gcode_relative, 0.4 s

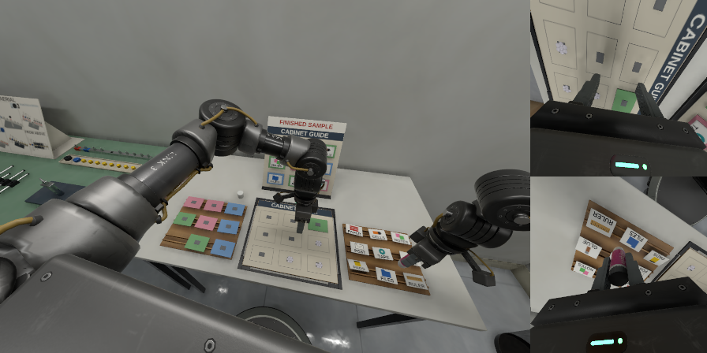R 411 -329 104, 0 0 -100, -71 70 0, 25. L 473 -10 52, -9 -5 -99, 99 10 -10, 63. Base. Head 16 47. Camera 127 22 638, 66 19 -73, 28 -96 0

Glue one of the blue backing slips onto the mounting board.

T1 G91 G1 X0.0 Y0.0 Z0.0 A0.0 B0.0 C0.0 S0.0
T2 G91 G1 X2.6 Y91.3 Z-0.2 A0.9 B-1.4 C0.1 S63.4
